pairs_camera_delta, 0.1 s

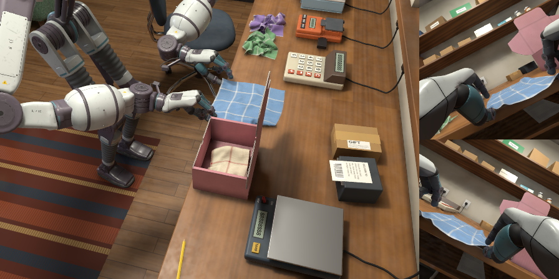R 2 -86 1371, 71 52 48, 68 -35 -64, 0, tips 22 42 153, 25 68 156, 9 54 93. L 53 -237 1503, 66 68 31, -67 35 65, 15, tips 21 -38 153, 22 -93 154, 9 -54 93. Base. Camera 1743, 0 -66 -75

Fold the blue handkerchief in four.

R: position x=+2 y=-4 z=-6 rotation rx=+0.1 ry=+0.0 rz=+0.0 thumb thumb_x=+0 thumb_y=+5 thumb_z=+0 index index_x=+1 index_y=-7 index_z=-2 middle middle_x=+0 middle_y=+0 middle_z=+0 | L: position x=+3 y=-3 z=-5 rotation rx=+0.1 ry=-0.1 rz=+0.0 grip=-2 thumb thumb_x=+0 thumb_y=-3 thumb_z=+0 index index_x=-1 index_y=+0 index_z=+0 middle middle_x=-1 middle_y=+0 middle_z=+0 | base forward=+0 left=+0 turn_left=+0.0
